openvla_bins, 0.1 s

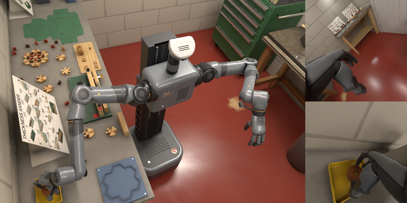R -497 420 1129, -13 71 69, -90 -37 22, 32, tips 17 14 110, 27 80 111, 6 45 63, -14 43 56. L 512 183 1255, -8 60 80, -11 -80 59, 76, tips 16 0 124, 28 -92 125, 6 -93 125, -17 -93 121. Base. Camera 1230, 8 -60 -80

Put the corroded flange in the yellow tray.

127 130 131 128 128 128 46 128 128 128 128 128 128 128 128 128 128 128 128 128 128 128 128 128 128 202 128 128 128 128 128 128 128 128 128 128 128 128 128 128 128
